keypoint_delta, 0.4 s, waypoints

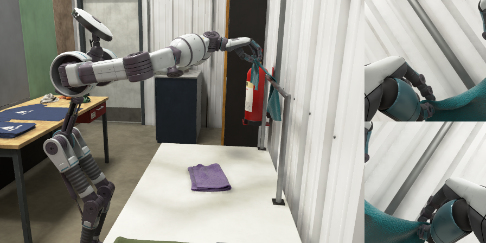R 374 127 1682, 66 75 -9, 74 -67 -10, 0, tips 24 50 152, 32 71 155, 6 68 153. L 398 126 1878, 66 75 -8, -74 66 10, 0, tips 26 -50 152, 37 -69 155, 6 -65 152. Base. Camera 1502, 0 26 97, 100 0 0

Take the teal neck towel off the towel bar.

R491491499500500500500500500t501527488i497478490m500490496 L493493504501500500501500500t500470487i491524490m501507498 B500500500
